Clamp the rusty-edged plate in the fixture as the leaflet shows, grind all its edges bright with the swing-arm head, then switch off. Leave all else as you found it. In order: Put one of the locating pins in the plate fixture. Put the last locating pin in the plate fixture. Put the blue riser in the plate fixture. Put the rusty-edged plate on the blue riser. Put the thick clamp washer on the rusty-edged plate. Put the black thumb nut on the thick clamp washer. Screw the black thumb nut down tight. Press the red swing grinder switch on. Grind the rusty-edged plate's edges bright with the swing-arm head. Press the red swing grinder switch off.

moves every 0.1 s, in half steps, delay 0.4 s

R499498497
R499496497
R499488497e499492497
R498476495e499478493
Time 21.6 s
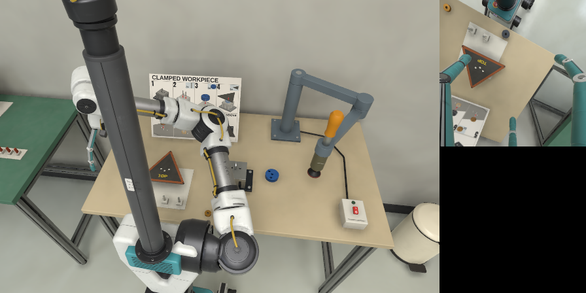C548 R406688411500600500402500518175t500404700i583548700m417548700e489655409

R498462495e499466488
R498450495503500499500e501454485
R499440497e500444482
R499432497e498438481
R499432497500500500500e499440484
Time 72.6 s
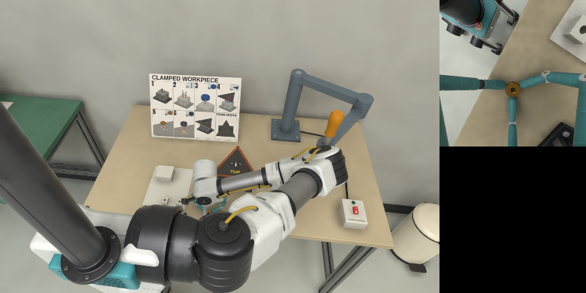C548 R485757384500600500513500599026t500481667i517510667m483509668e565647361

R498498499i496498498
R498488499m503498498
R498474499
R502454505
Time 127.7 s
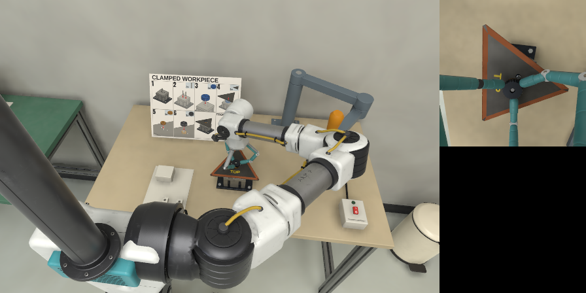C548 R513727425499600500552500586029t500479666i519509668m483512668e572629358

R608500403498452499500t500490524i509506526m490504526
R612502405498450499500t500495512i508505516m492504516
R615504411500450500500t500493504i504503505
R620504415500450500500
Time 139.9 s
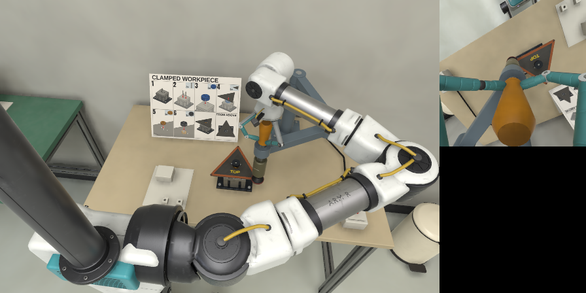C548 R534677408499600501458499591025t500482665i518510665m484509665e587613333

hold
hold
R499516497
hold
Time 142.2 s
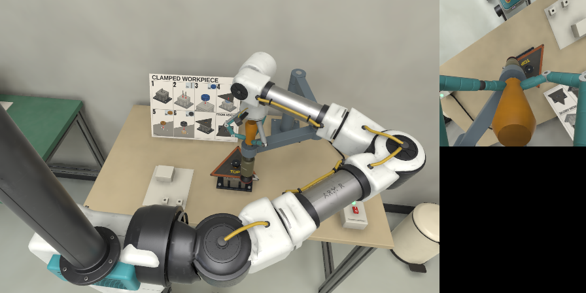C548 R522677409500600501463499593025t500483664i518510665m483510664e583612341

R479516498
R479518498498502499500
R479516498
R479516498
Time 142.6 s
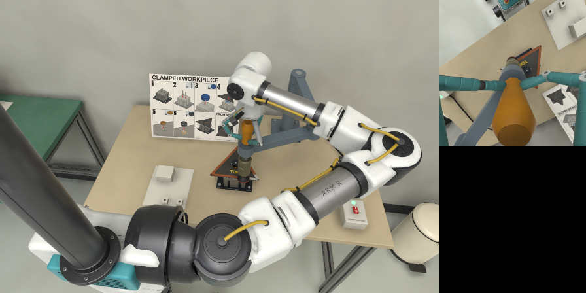C548 R520677409500600501463499593025t500483664i518510665m483510664e582612343

R479518498
R479518498
R479516498
R479516498
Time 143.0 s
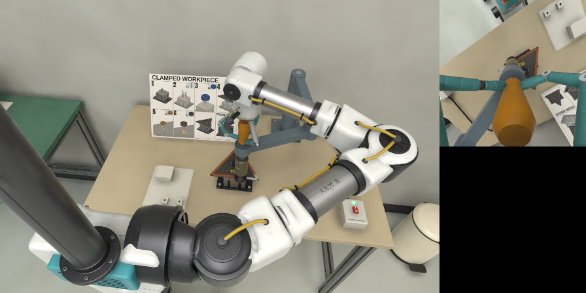C548 R517677410500600502464498593025t500483664i518510665m483510664e581612345

R479518498496500498500
R479518498
R479518498
R479516498
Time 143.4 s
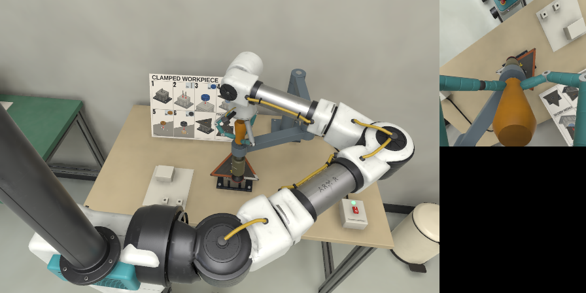C548 R514677410499600502464498593025t500483664i518510665m483510664e580612347

R480518499496500500500
R479518498
R479518498
R479518498496500498500
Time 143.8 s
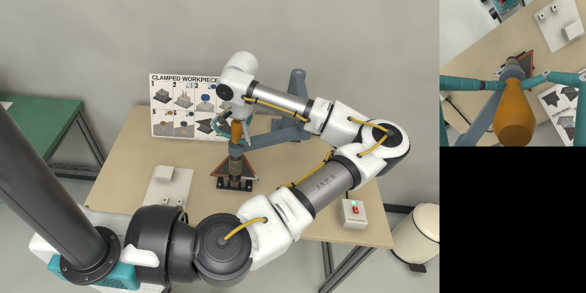C548 R511677410499600502465498594025t500483664i518510665m483510664e579612349

R478516500
R479518501
R479518501
R480516499
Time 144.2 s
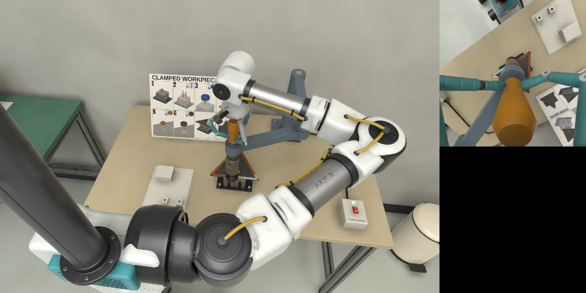C548 R508677411499600502465498594025t500483664i518510665m483510664e578612350

R479516498496500498500
R479518498
R479518498
R480516499
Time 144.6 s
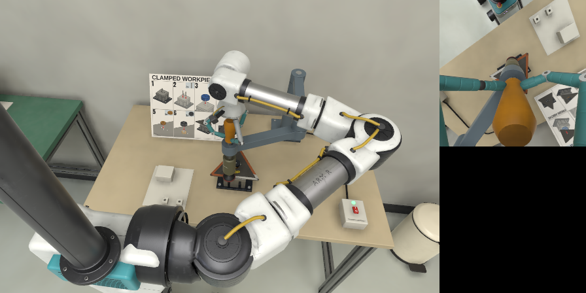C548 R506677411499600502465498594025t500483664i518510665m483510664e576611353

R479516501
R479518501
R478518500
R478518500
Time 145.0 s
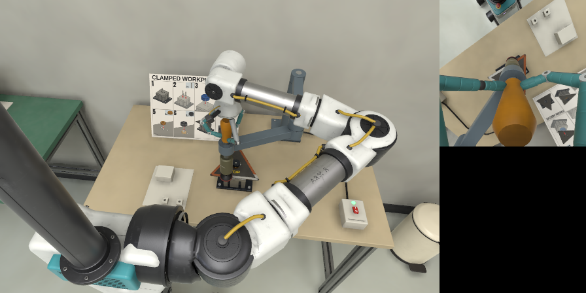C548 R503677412499600502465498594025t500483664i518510665m483510664e575611355

R478516500
R478518500
R475518501
R470518502496498498500
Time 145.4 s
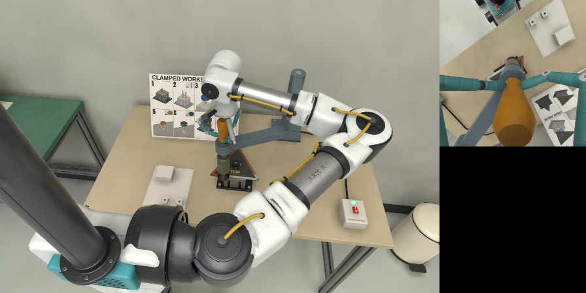C548 R500677412499600502465498594025t500483664i518510665m483510664e573611357

R462518503
R458518503496496498500
R458516503
R461518502496496498500
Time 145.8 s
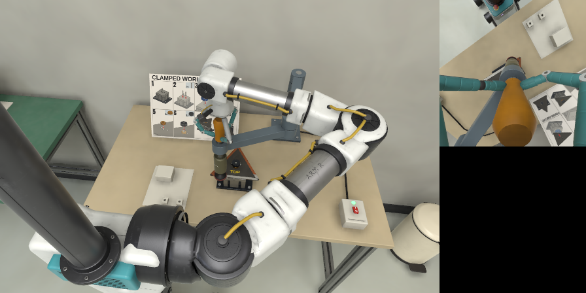C548 R497677413499600502465498594025t500483664i518510665m483510664e571611359

R470518501
hold
hold
hold
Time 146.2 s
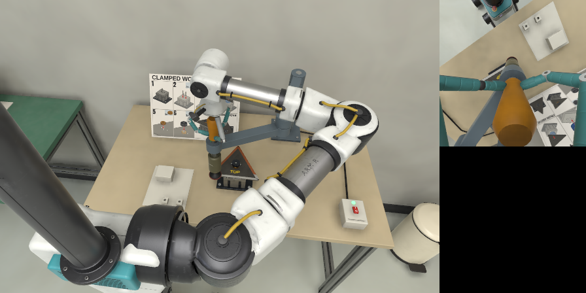C548 R492677414499600501464498593025t500483664i518510665m483510664e568611363

R498518499
R504518506496506498500
R511518517496514498500
R520518526496518498500
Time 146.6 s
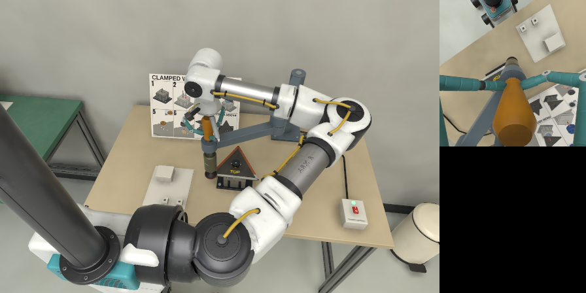C548 R488677414499600501463498593025t500483664i518510665m484510664e566611365

R528518533496520498500
R532518534496520498500
R533518533496520498500
R533518533496520498500
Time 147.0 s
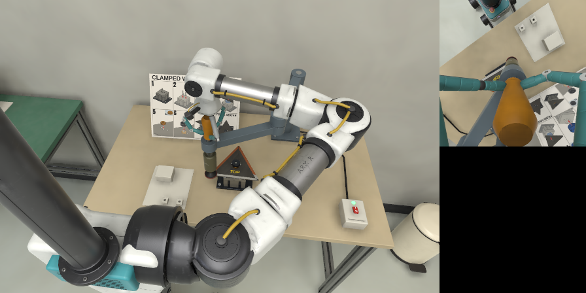C548 R488677416499600502467498594025t500483664i519510665m484510664e566611365

R533518533496520498500
R533518533496518498500
R531520532496518498500
R531518532496516498500
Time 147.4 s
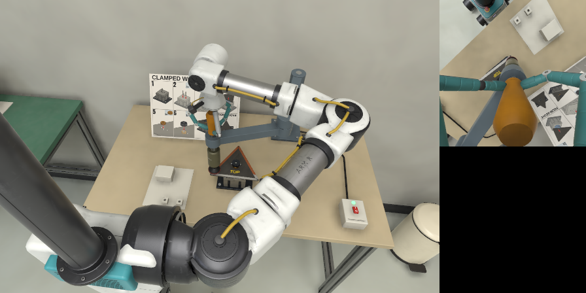C548 R492677421499600502477498597025t500483664i519510664m484510664e566611365

R530518533496516498500
R530518533496516498500
R530518533496516498500
R529518531496516498500
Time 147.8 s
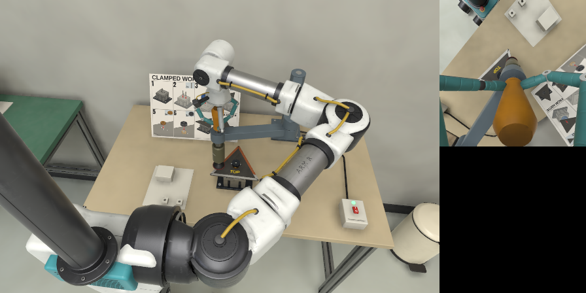C548 R497677426499600502487498599025t500483664i519510664m484510664e566612365

R529518531496516498500
R529520531496516500500
R528520533496516500500
R528520533496516500500
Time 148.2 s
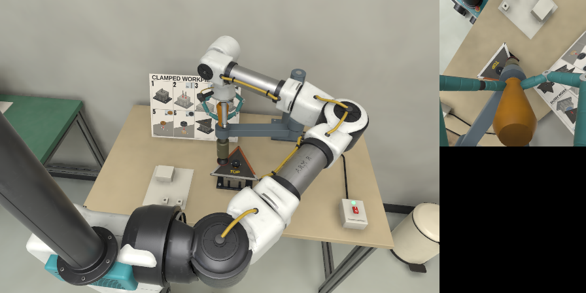C548 R501677431499600502496498600025t500483664i518510664m484510664e565612365

R528520533496516498500
R529520531496514498500
R531520532496514498500
R531520532496514498500
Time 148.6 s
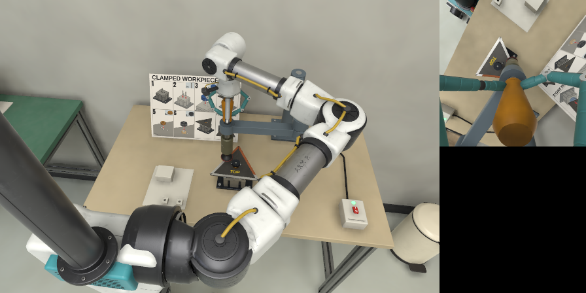C548 R505677437499600501506499600025t500483664i519510664m484510664e565612366

R531520532496516500500
R529520531496516500500
R529520531496516500500
R529520531496514498500
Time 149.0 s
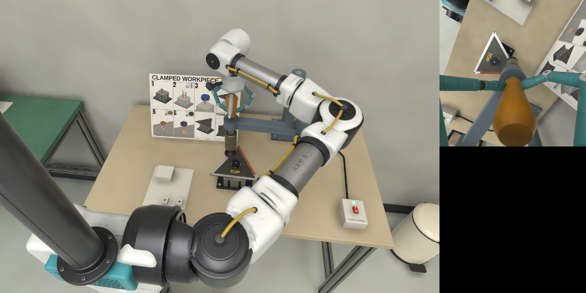C548 R509677442500600501514499599025t500483664i518510664m484510664e563613367

R528520528496512498500
R527520509496504498500
R524522488496494500500
R523520469496488500500
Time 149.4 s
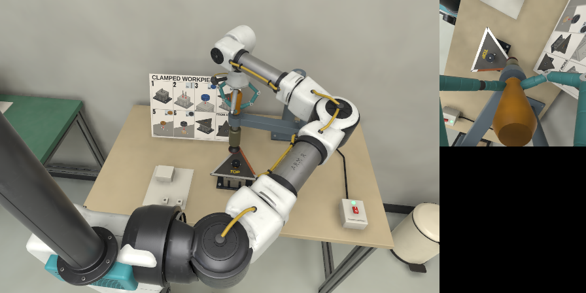C548 R513677447499600501523499597025t500483664i518510664m484510664e562613369

R523520460496484500500
R522520457496482500500
R520520456496480500500
R518520455496480500500
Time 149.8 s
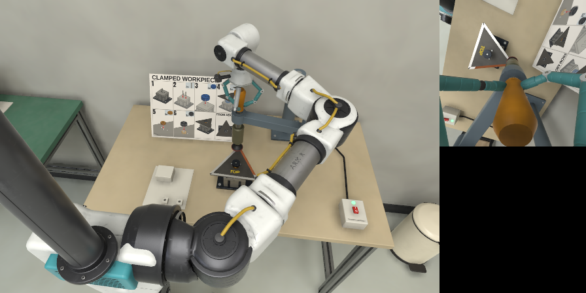C548 R516677449500600501524499597025t500483664i518511664m484510664e562613369

R518520455496480500500
R518520455496480500500
R518520455496480500500
R518520455496480500500
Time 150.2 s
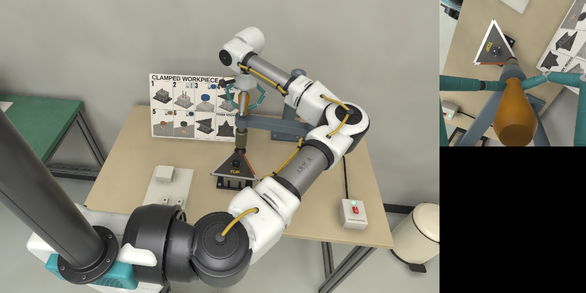C548 R519677443500600502515498599025t500483664i518511664m484510664e566614365

R518520455496480498500
R518520455496482498500
R518520455494482499500
R518520455494482499500
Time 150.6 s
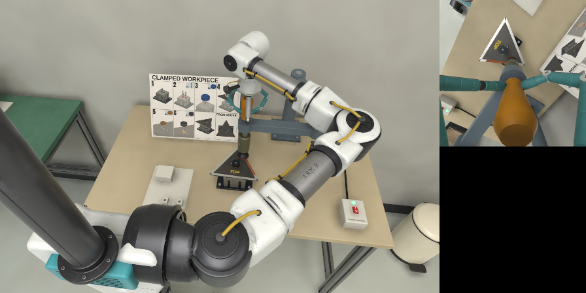C548 R522677437499600502505498600025t500483664i518511664m484510664e571614360

R518520455494480499500
R518520455496480500500
R518520455496480500500
R518520455496480500500
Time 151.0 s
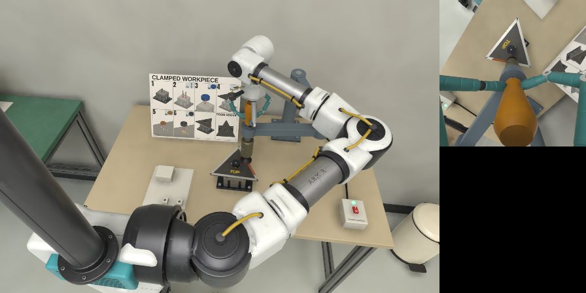C548 R524677431500600502495498600025t500483664i518511664m484510664e575615355

R518520455496480498500
R518520455496482498500
R518520455496482498500
R518520455494482499500
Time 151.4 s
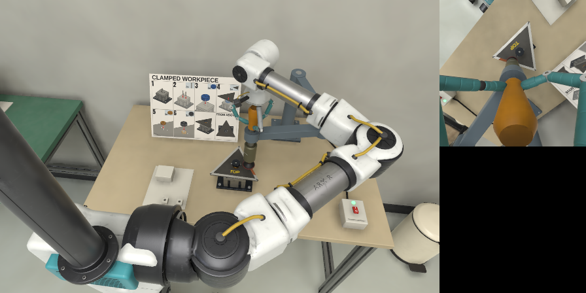C548 R527677425499600502484498599025t500483664i518511664m484510664e579615349

R518520455494480499500
R517520457494480499500
R516520456496480498500
R514518460496484498500
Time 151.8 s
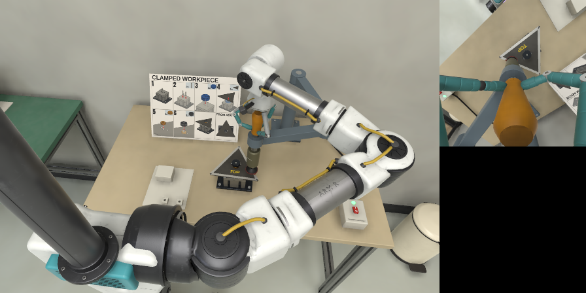C548 R529677419499600502475498597025t500483664i518511664m484510664e582616344

R513518466496486498500
R508518475
hold
hold
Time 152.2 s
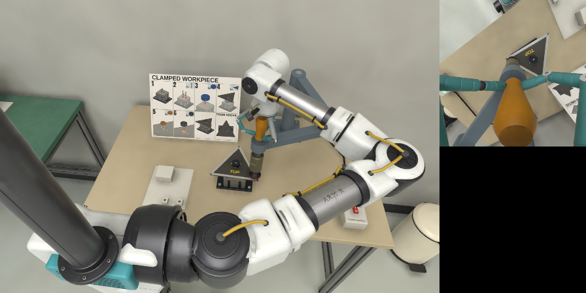C548 R532677413499600502465498594025t500483664i518511664m483510664e585616338

hold
R505496496
R513492493
R523474494496496498500
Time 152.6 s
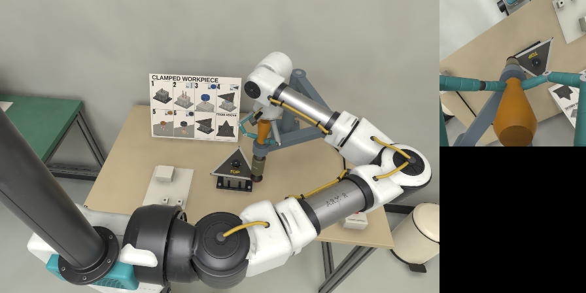C548 R533677410499600502461498592025t500483664i518511664m483510664e586617335

R534458495496494498500
R558452496498490499500
R584456498498484499500
R608470499498480499500
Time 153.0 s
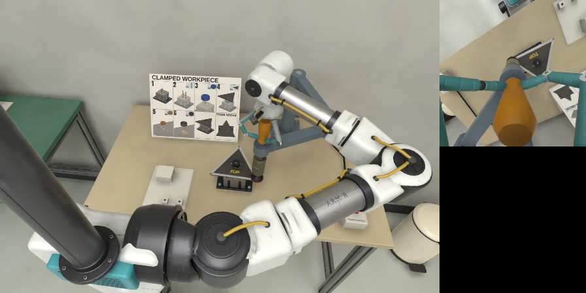C548 R534676410499600501461499592025t500483664i518511665m484510664e586616335

R624484499496476498500
R628494501498470499500
R626494500499468497500t500518489i476486485m522486486
R623494498499464497500t500515492i479488488m519489489e509502469
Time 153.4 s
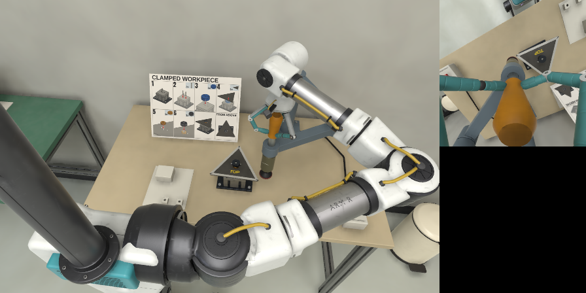C548 R543669409499600501455499589025t500483664i518511665m484510664e588615331

R616494497499464497500e507496474
R604494499499466497500
R588494500499470497500t500516490i478487487m520488488
R564496499499476497500
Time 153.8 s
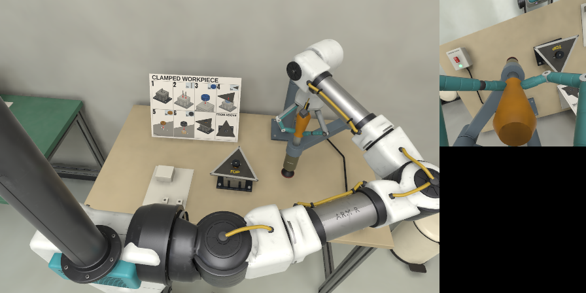C548 R565669410499600501442499581025t500483664i518511666m484510665e590616324

R544494498499482497500t500516491
R524494497t500515491i480488488m519489489
hold
hold
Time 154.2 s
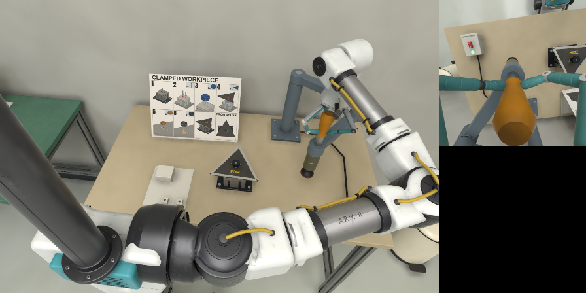C548 R582669410499600500427499569025t500482665i518510666m484510665e591616320

hold
hold
hold
hold
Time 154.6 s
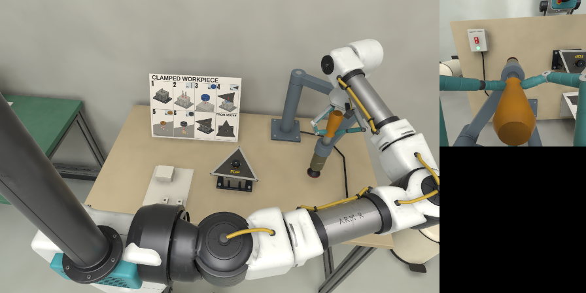C548 R587669410499600500423499564025t500482665i518511666m484510665e592616320

R495492497
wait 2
R495490497t500508496i489493494m510494495
R495488497t500501500i499500500m501500500
R496486498t500499500i501500500m499500500
R496486498t500499499i502501500m499501500
R496488498t500498499m498501499
R496490498t500498499i502501499m498501499
R496492498t500490503i507504503m492505502
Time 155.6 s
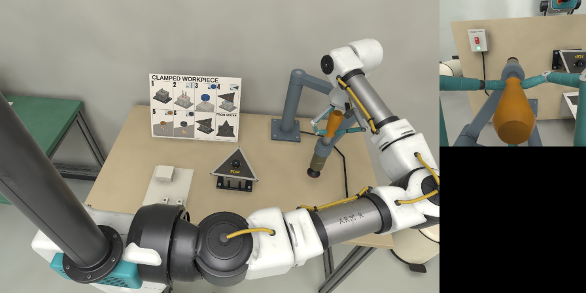C548 R587668410500600500424500564026t500481666i518511667m483510666e592616320

R498492495t500485519i512507518m488507518
R508492488t500481534i510506530m484509533
R521494477t500486528i507504524m487507528
R539494464i508504515m492504515
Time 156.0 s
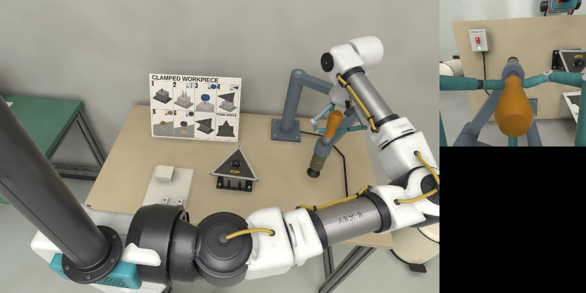C548 R586667410500600500423500564032t500479665i521512666m481511665e591615320

R553496449t500496503
R570506435
R578520423500498500500
R572548420
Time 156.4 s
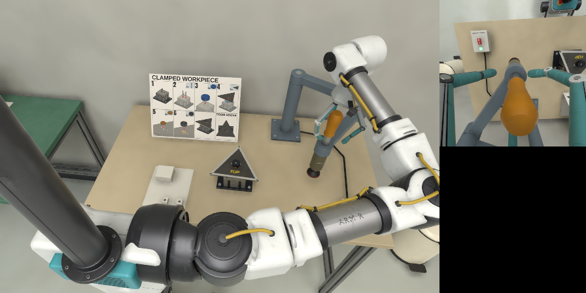C548 R588666409500600500423500564070t500458697i534520694m463522696e592615319

R563574422
R550596429
R541606433
R536610438
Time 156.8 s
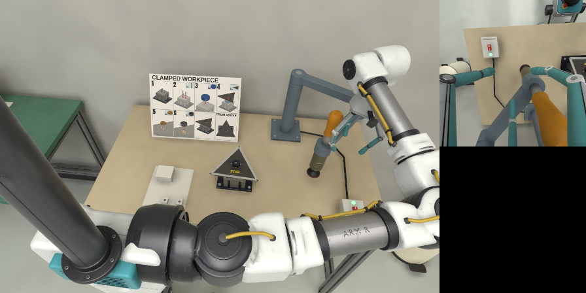C548 R600668398500600500423500564079t500454700i540523700m460523699e593617310

R535612437
R535612437
R535612437
R535612437
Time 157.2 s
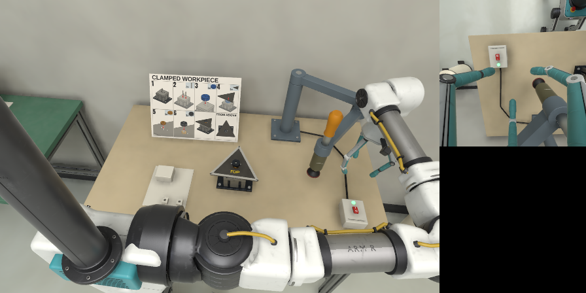C548 R609683387500600500423500564079t500454700i540523700m460523699e594619297

R536612440
R530610446500498500500
R526608455
R514596469
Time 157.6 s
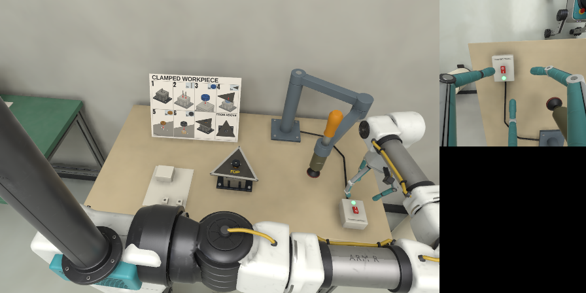C548 R615702377500600499423500564079t500454700i540523700m460523699e594620288

R507582481
R500562491
R498544495
R497528496
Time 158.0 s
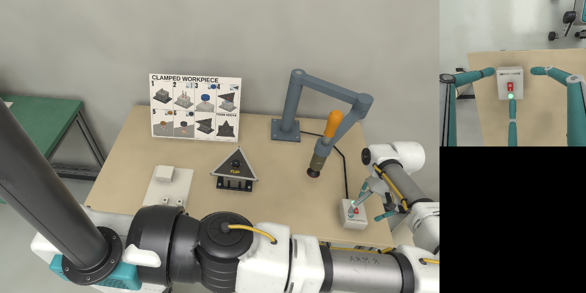C548 R620721368499600499422500563079t500454700i540523700m460523699e593621284

R497516496
R496510498
R497506496
R496506494
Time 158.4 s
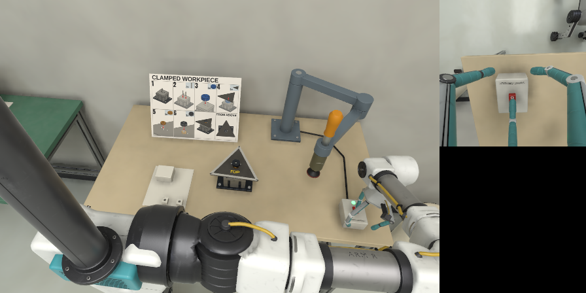C548 R621731367499600499422500563079t500454700i540523700m460523699e594622286

R497506492
R496506494m499501501
hold
R496492495m498501501
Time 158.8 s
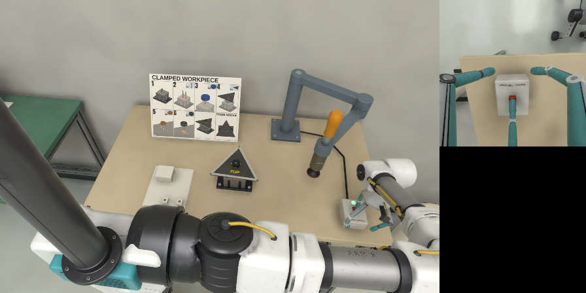C548 R621733367500600500422500563079t500454700i540523700m460523699e594622287

R496480495
R496458498m498501501
R496442498
R496450498m501500500
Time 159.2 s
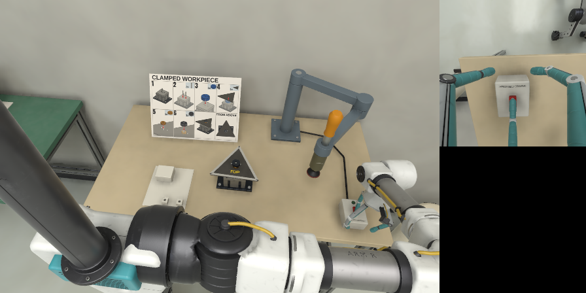C548 R621734366500600500422500563079t500454700i540523700m461523699e594622286

R497468496
hold
R498494499
hold
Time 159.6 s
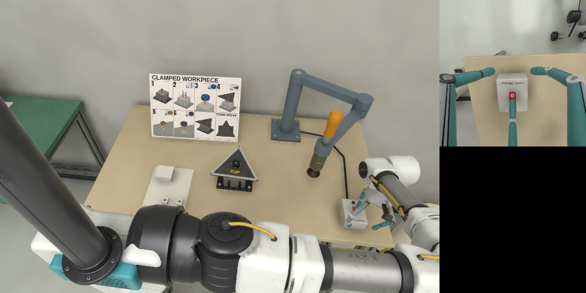C548 R621728366500600500422500563080t500454700i540523700m459524700e594621285

hold
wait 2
R498500499
hold
hold
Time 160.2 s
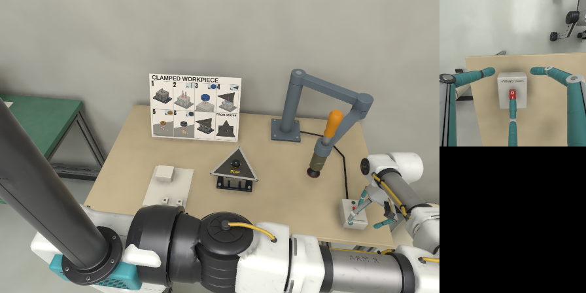C548 R621726366499600499422500563080t500454700i540523700m460524700e593620284

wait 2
R496482491t500494500i505503500m495502500
R495464484t500489500i509506500m490505500
R494438472t500484500i514508500m486508500
R492418462t500488500i511507500m489506500
R492408460
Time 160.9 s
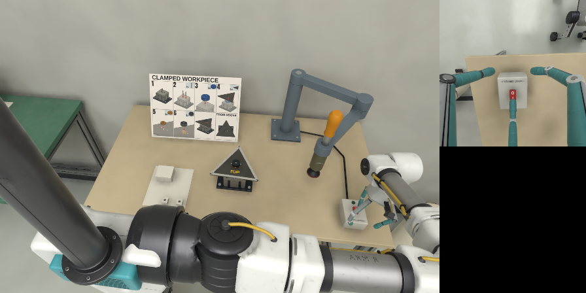C548 R621726366499600499422500563080t500454700i540523700m460524700e593621284

R492408460
R493422465i501500500
R494440472
R495464484
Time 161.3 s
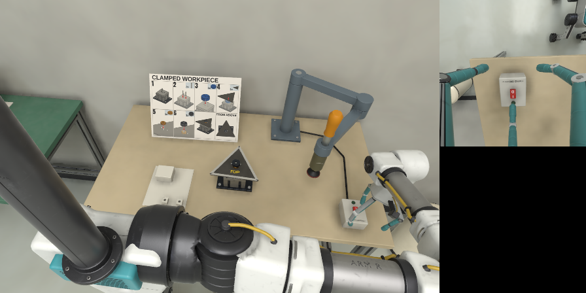C548 R621720364500600499422500563106t500440700i551530700m449530700e593618279

hold
R497492496
hold
hold
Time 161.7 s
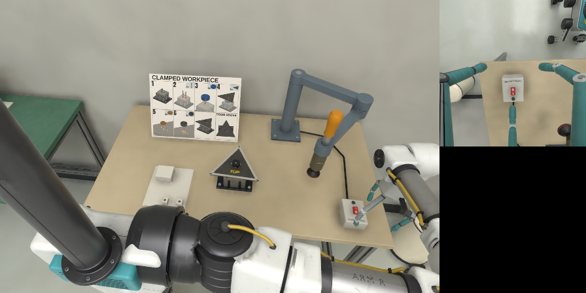C548 R620706357500600500422500563114t500436700i555532700m445531700e591616271

hold
hold
hold
hold
